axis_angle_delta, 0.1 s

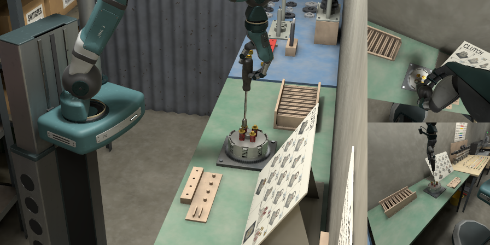R 427 323 300, -60 6 -80, 80 -7 -60, 35, tips 15 23 124, 24 72 125, 6 72 125. Base. Camera 1182 -1097 1041, -50 71 -50, 83 56 -2

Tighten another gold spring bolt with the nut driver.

position: -0.3 -0.1 0.0; rotation: -0.01 0.02 -1.00 29.5; gripper: 2.0; thumb: 0.1 0.8 -0.1; index: -0.1 -0.6 -0.1; middle: 0.0 -0.7 -0.2
base: 0.0 0.0 0.0
